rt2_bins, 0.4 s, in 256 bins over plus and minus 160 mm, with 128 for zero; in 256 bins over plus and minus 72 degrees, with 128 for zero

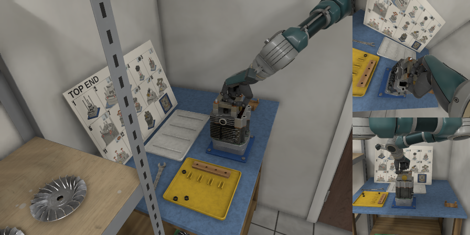R 474 -242 1001, 4 -1 -100, 95 -31 4, 2, tips 18 34 106, 19 58 107, 7 45 63, -10 43 56, -22 42 51. Base. Camera 308 440 1443, 41 -72 -57, -90 -43 -10

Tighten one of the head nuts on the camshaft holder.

0 126 129 129 128 127 66 255 129 129 128 128 127 128 128 128 128 128 128 128 128 128 128 128 128 128
